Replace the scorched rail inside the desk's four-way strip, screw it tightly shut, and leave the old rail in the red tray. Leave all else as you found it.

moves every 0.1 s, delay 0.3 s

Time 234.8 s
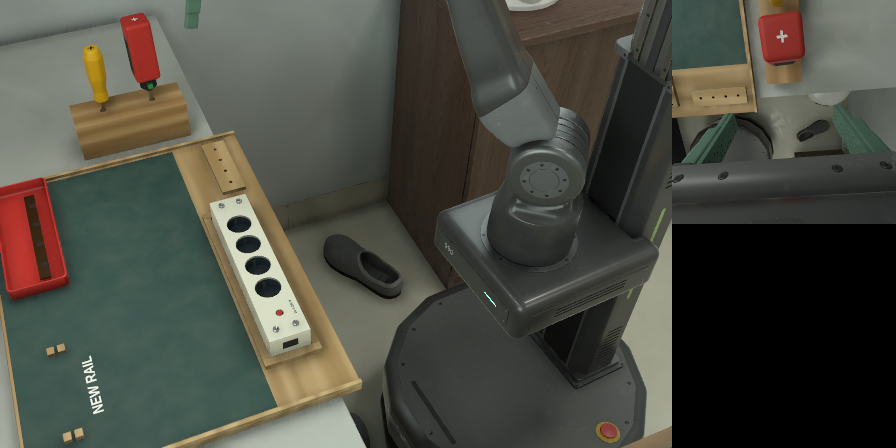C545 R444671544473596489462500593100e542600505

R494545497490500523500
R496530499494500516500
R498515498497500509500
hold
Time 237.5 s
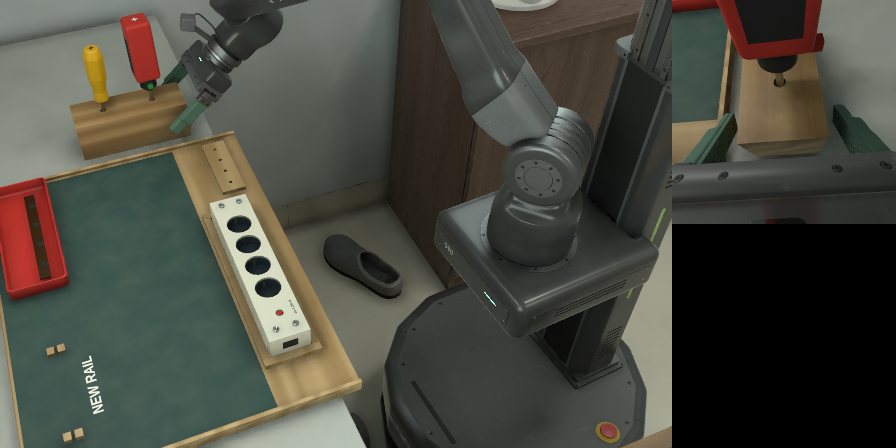C545 R428714538429565471463500593100e528611517

hold
hold
hold
R496499501
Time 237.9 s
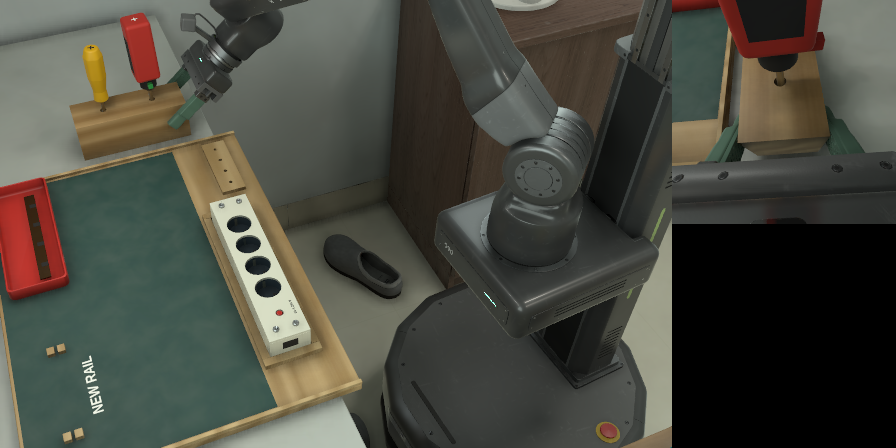C545 R428714538429565471463500593070e528611517

R490499503
R481499505
R473499508
R463498511500501501500
R458498513
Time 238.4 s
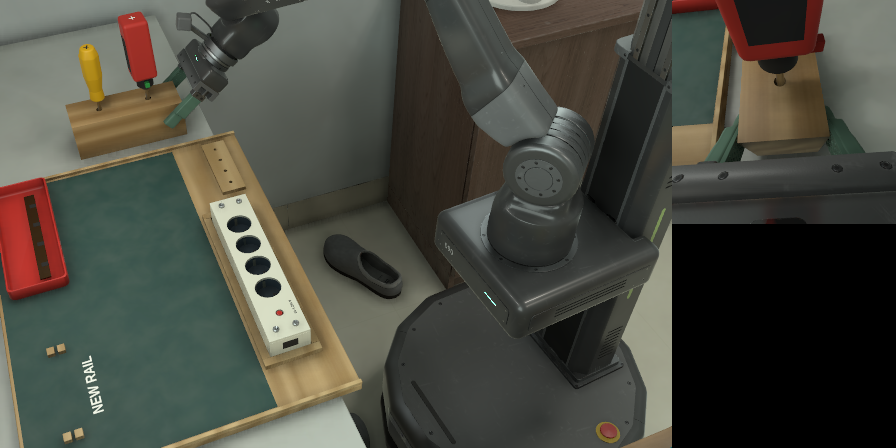C545 R424714539430565471462500592070e525614518

R455498513
R455497513
R455497513
R456497513
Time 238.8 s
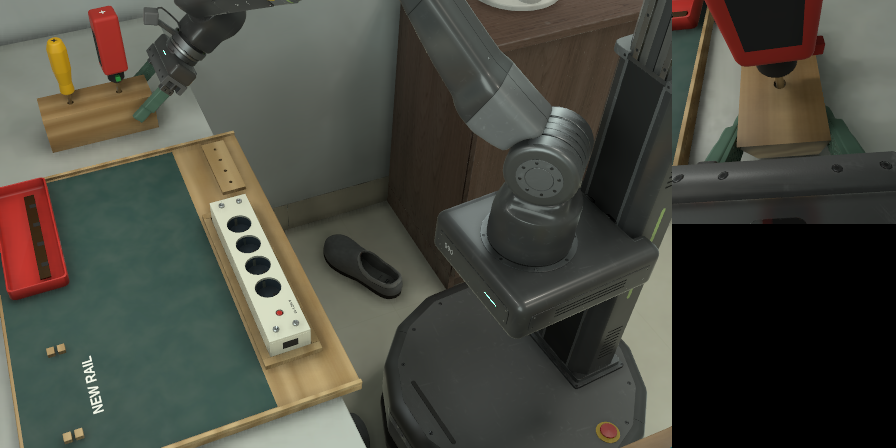C545 R407715545430565471462500593070e515623520

R456497514
R458497513500500502500
R463496512
R469496510
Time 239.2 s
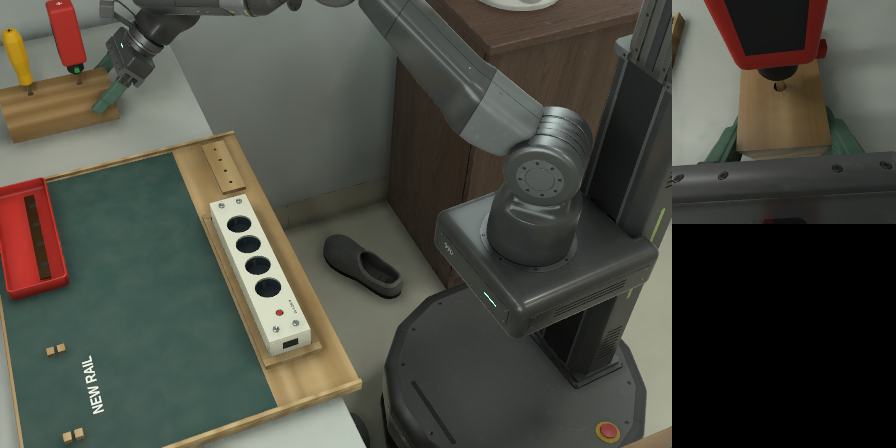C545 R388715551430565471462500593070e503638523

R478496507
R487496504
R494496501
hold
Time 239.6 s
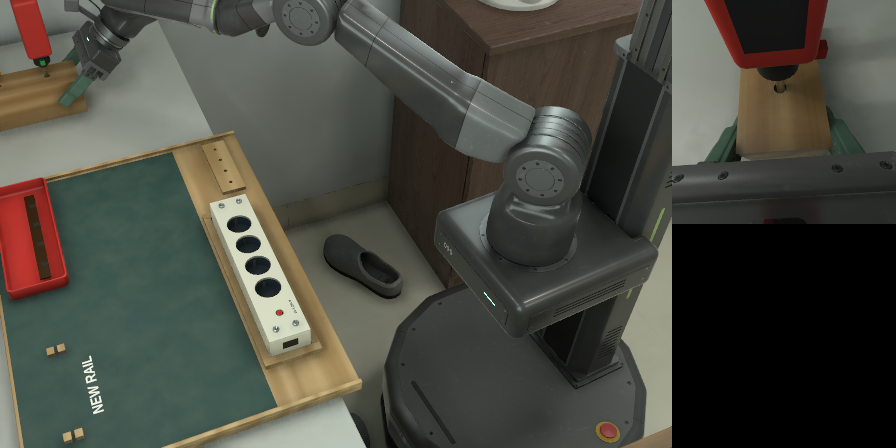C545 R374715555430565471462500592070e495655526

hold
hold
hold
R502495500
R502494500
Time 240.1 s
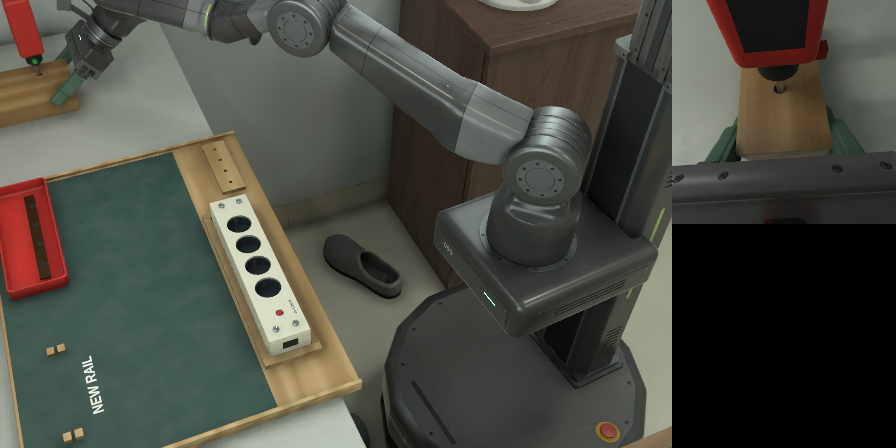C545 R372715556429565471462500593070e494658526

R502494500
R502494500
hold
hold
R502496500499500501526
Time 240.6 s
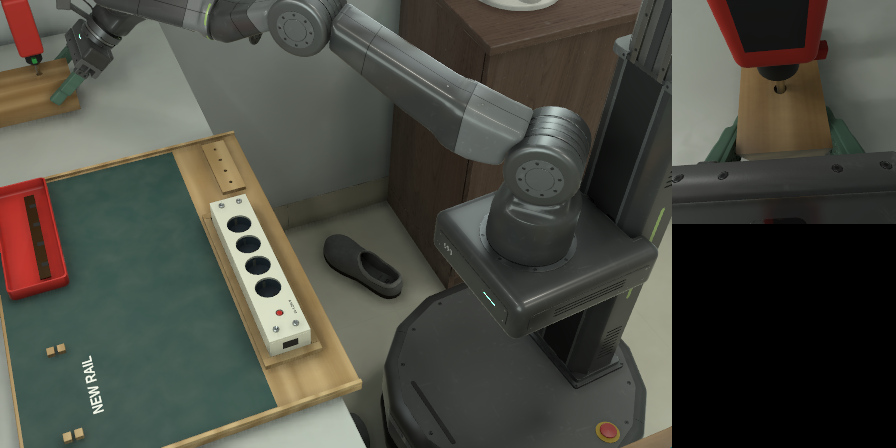C545 R372714556430565471462500593070e494657526

hold
hold
R502500500500500501500
R502502500
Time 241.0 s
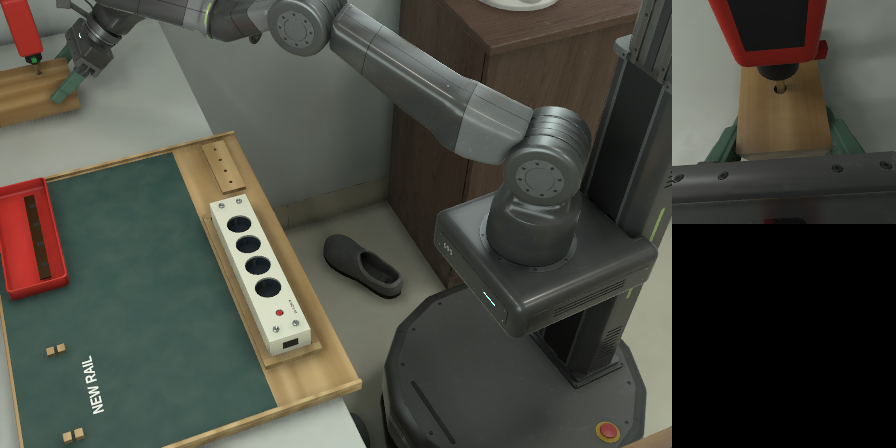C545 R373714556430565471462501593071e494657526

R508496502
R516488505
R528479510
R537475510500502499496
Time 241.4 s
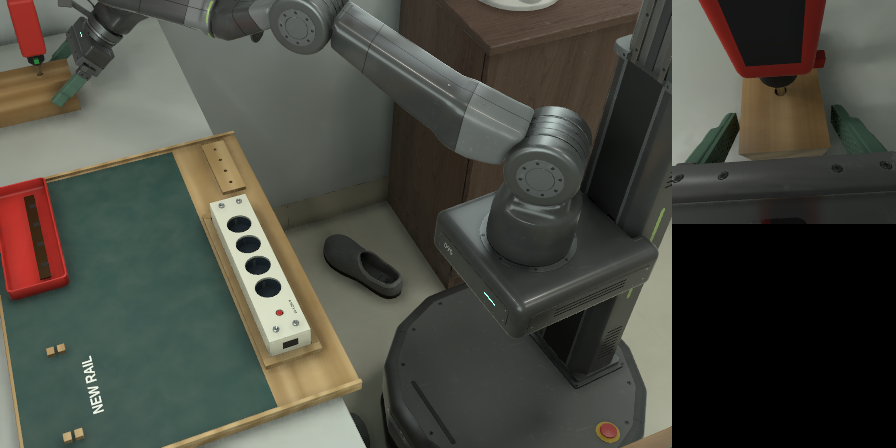C545 R373713556429564471462500593096e494657526

R541478496502508496500
R541486476503514492500
R541492461503518489500
R542496454502521487500
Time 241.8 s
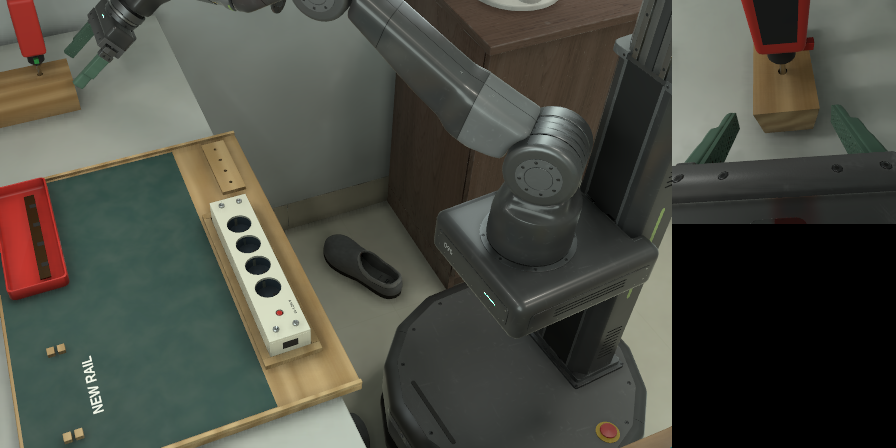C545 R388704558429566475467500594096e506636525

R543498450502523487500
R543497449501523487500
R543496448499523487500
R543497448498523487500
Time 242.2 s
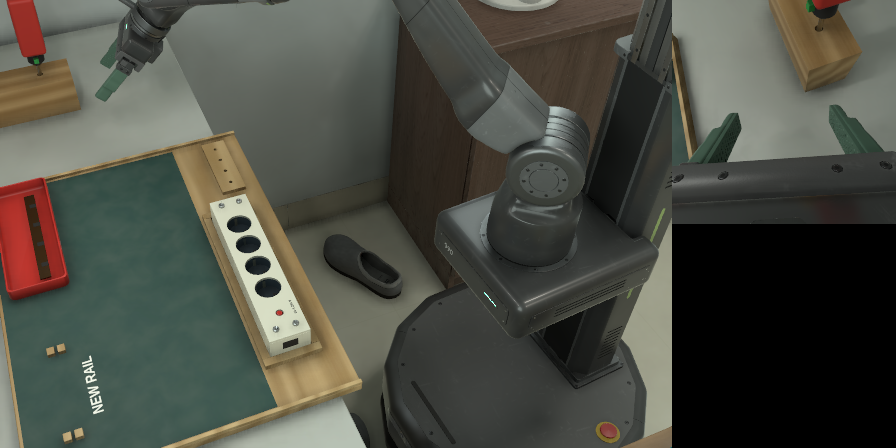C545 R406702540437578498497500600092e519615505

R544497448498523487500
R544496448497523487500
R544496447495523488500
R544496447494523488500
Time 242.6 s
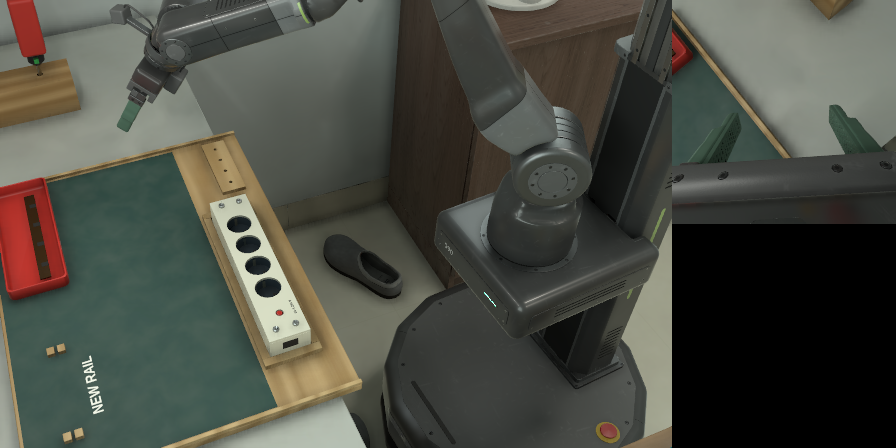C545 R424701517455588514531500595092e530606490

R544496446493523489500
R544496445492523489500
R544496444491523490500
R544495444490523491500
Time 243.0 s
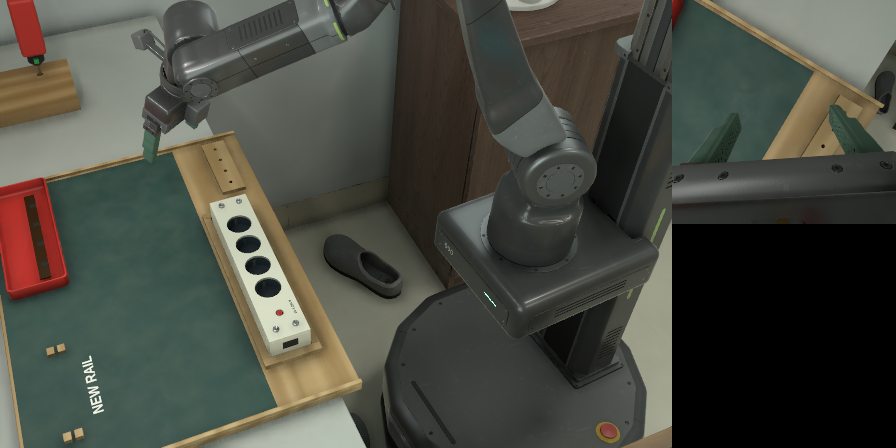C545 R442699494477596518561500579092e538601480

R543495445489523492500
R540498448489521493500
R530509459491516494500
R520520472494511496500
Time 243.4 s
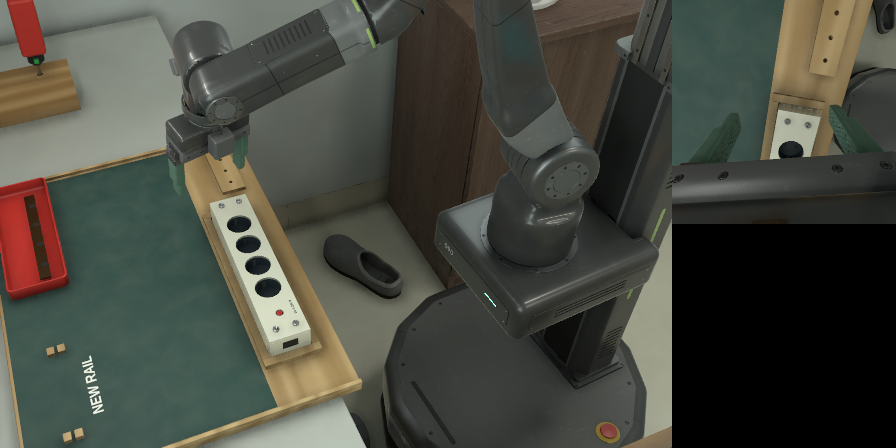C545 R458698473492599511582500557092e544598476

R509523485
R503520495
R501512500499500500500
hold
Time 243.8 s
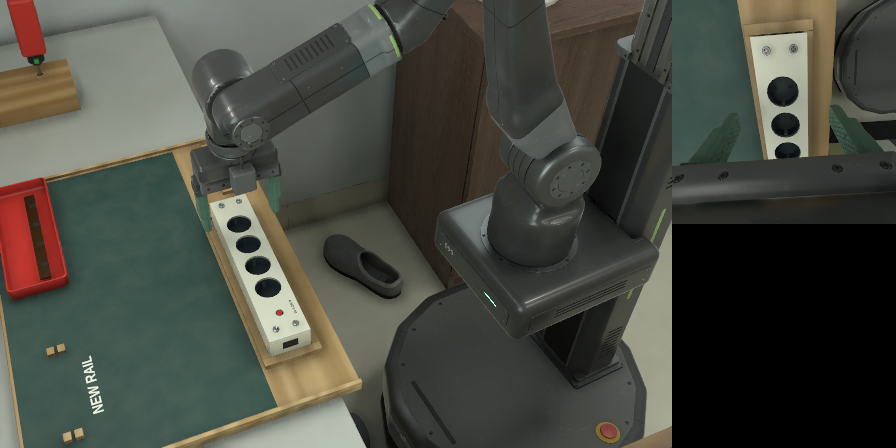C545 R470704458500600501593500538092e548598472

hold
hold
hold
hold
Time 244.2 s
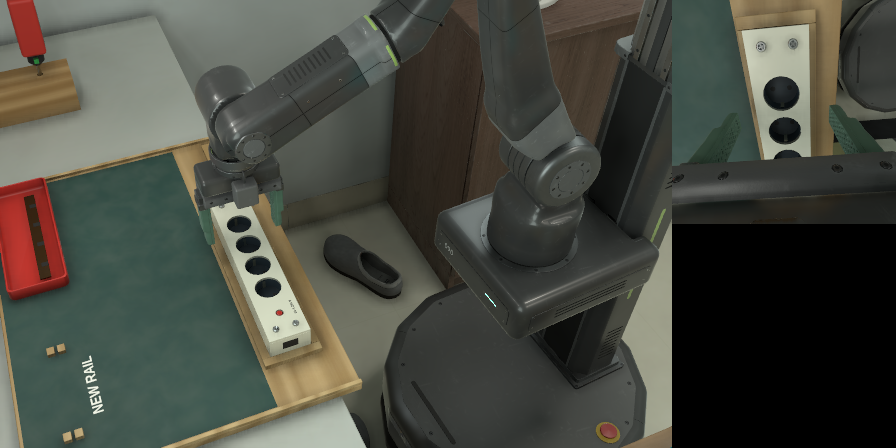C545 R470707458500600500593500538092e546598471

R500500500
R500502500
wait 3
R501509500
R501520500
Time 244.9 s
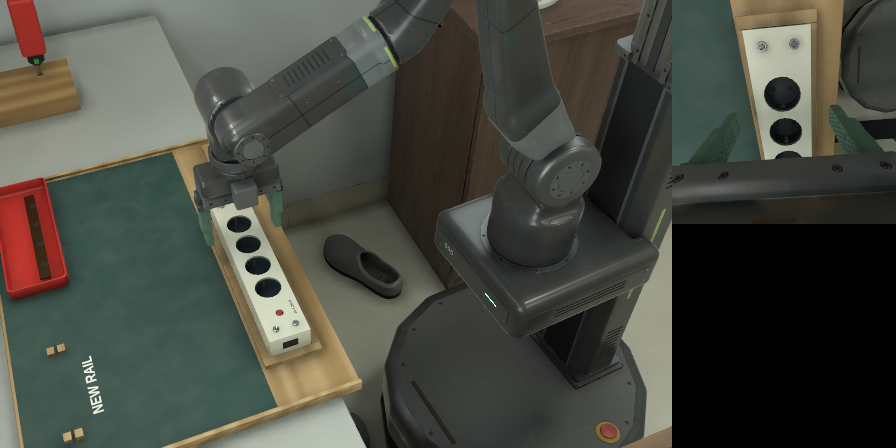C545 R469708458500600500593500538092e546599471

R501525500
R500522500
R497513499
R492503497
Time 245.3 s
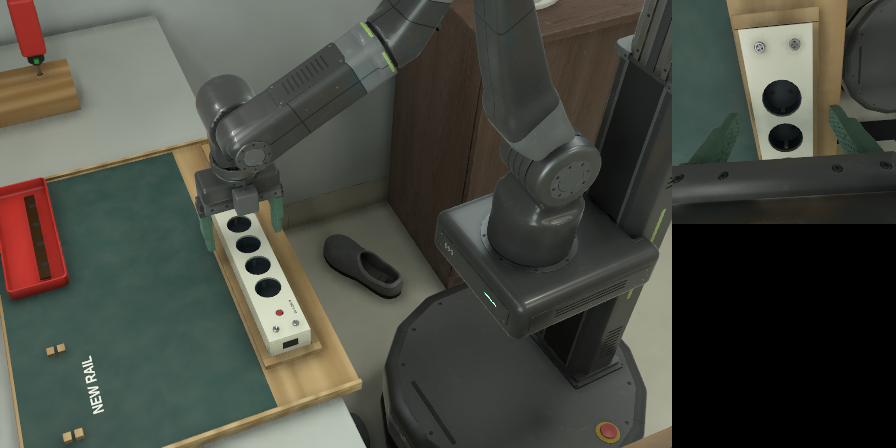C545 R470714457500600500593500538092e542600470

R485499493
R477499490
R467498486
R464498485
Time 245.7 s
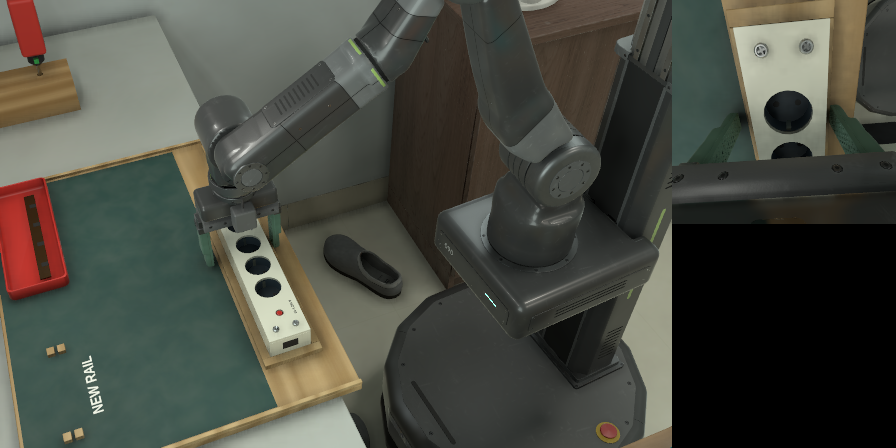C545 R468719457501600501593499538094e539602468

R473498488
R480498491
hold
R491497496498500503504
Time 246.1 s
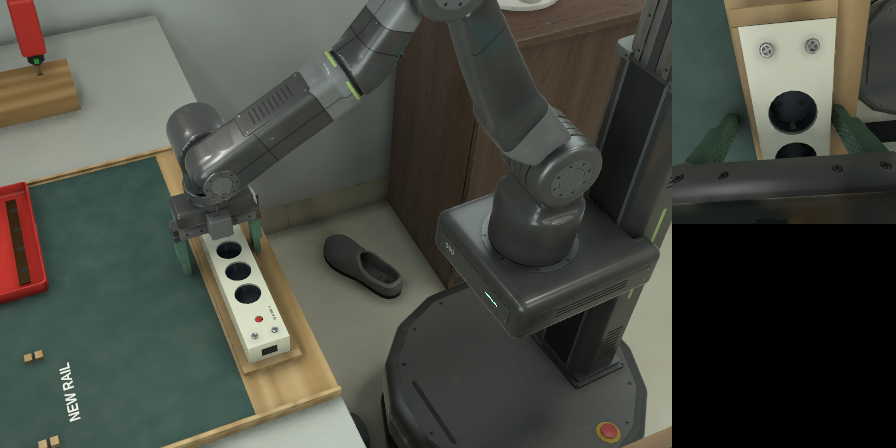C545 R460719454503600501593497538098e532607465

R495498498
R498498499
R501498500
R503498501499500502500
